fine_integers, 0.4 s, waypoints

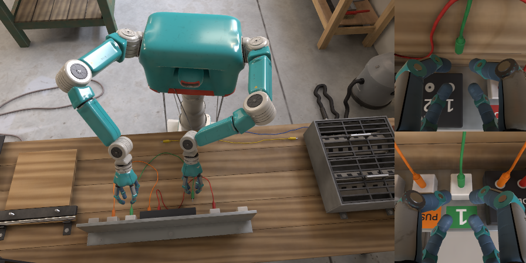R 642 -201 957, 63 8 -77, 45 77 45, 33, tips 0 -23 123, 23 0 123, 0 23 124, -23 0 123. L 569 42 898, 65 9 -76, -63 62 -47, 33, tips 0 23 123, 23 0 123, 0 -23 123, -23 0 123. Base. Camera 911 72 2015, -48 -2 -88, -7 100 1
64187,-20084,95655,8099,23580,4001,3324,0,-2318,12312,2311,0,12275,0,2346,12360,-2284,0,12314,56851,4217,89815,-11040,21901,-2984,3261,0,2308,12310,2308,0,12268,0,-2292,12297,-2323,0,12344,0,0,0

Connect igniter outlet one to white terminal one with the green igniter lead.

64185,-20085,95654,8099,23581,4001,3340,0,-2285,12297,2323,0,12270,0,2424,12385,-2313,0,12321,57798,4351,86307,-10177,22442,-3433,3310,0,2332,12318,2286,0,12266,0,-2284,12303,-2334,0,12364,3,0,1
